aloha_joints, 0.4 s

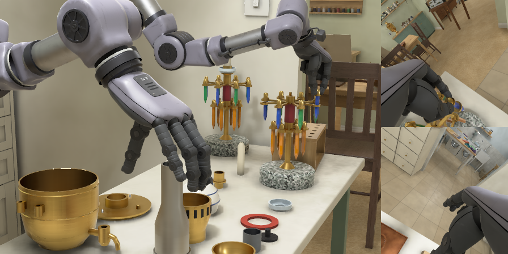R joints 25 25 86 26 -74 -2, 600 -440 270, 0 0 -100, 100 0 0, 96, tips 15 -12 123, 26 105 124, 5 106 125, -16 106 122, -40 102 103. L joints 29 5 79 -30 -93 64, 570 404 265, 0 0 -100, -31 -95 0, 1, tips 16 -34 125, 21 -56 126, 5 -44 64, -12 -43 57, -28 -40 52. Torso joints 706. Base. Camera 989 -1107 506, -45 86 -22, 88 47 1
[0.502, 0.080, 1.375, -0.532, -1.626, 1.123, 0.01, 0.016, -0.034, 0.125, 0.021, -0.056, 0.126, 0.005, -0.044, 0.064, -0.012, -0.043, 0.057, -0.028, -0.040, 0.052, 0.441, 0.441, 1.496, 0.448, -1.299, -0.033, 1.00, 0.015, -0.012, 0.123, 0.026, 0.105, 0.124, 0.005, 0.106, 0.125, -0.016, 0.106, 0.122, -0.040, 0.102, 0.103, 0.706, 0.000, 0.000, 0.000]

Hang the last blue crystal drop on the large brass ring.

[0.481, 0.074, 1.330, -0.537, -1.569, 1.160, 0.00, 0.017, -0.041, 0.123, 0.020, -0.049, 0.123, 0.005, -0.044, 0.065, -0.012, -0.042, 0.057, -0.028, -0.040, 0.052, 0.441, 0.441, 1.496, 0.448, -1.298, -0.033, 1.00, 0.015, -0.012, 0.123, 0.026, 0.105, 0.124, 0.005, 0.106, 0.125, -0.016, 0.106, 0.122, -0.040, 0.102, 0.103, 0.706, 0.000, 0.000, 0.000]
